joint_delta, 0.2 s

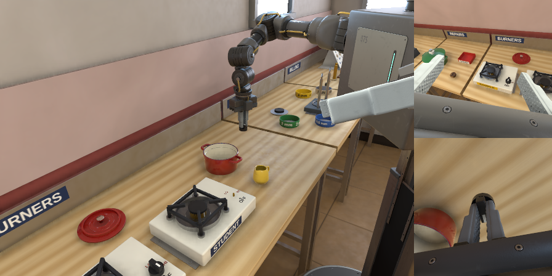R joints 98 59 -118 119 -69 -7 29, 413 -395 965, 0 0 -100, -88 -47 0, 11. L joints 64 117 -40 142 -30 -6 -79, 413 446 1357, 93 -19 -31, -30 -89 -34, 110. Torso joints 836. Camera 536 711 1464, 3 -89 -45, -100 -1 -6

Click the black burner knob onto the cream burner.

R491412527520488503575489 L500500499499500501499500
